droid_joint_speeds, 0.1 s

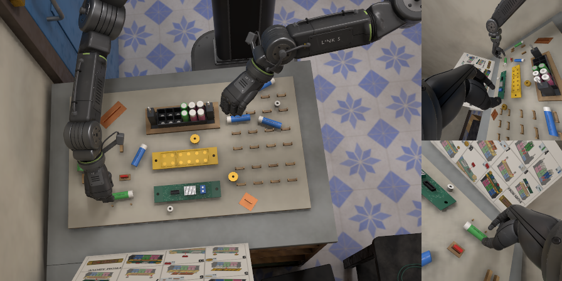R joints 36 34 -18 54 48 -51 -16, 629 -409 62, -1 1 -100, 100 9 -1, 11, tips 13 22 105, 13 56 106, 6 36 63, -8 33 55, -18 33 50. L joints 71 25 -90 108 39 -48 37, 483 -79 201, 19 -11 -98, -52 83 -20, 11, tips 13 -23 105, 13 -56 106, 5 -37 62, -8 -34 55, -18 -33 50. Torso joints 870. Base. Camera 960 -101 1364, -32 -3 -95, 7 100 -6

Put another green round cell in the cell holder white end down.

[0.01, 0.00, 0.00, -0.01, 0.00, 0.00, 0.00, 0.86, 0.000, 0.000, 0.000, 0.000, 0.000, 0.000, 0.000, 0.000, 0.000, 0.000, 0.000, 0.000, 0.000, 0.000, 0.000, 0.00, 0.00, 0.00, -0.01, 0.00, 0.00, 0.00, 0.86, 0.000, 0.000, 0.000, 0.000, 0.000, 0.000, 0.000, 0.000, 0.000, 0.000, 0.000, 0.000, 0.000, 0.000, 0.000, 0.000, 0.000, 0.000, 0.00]
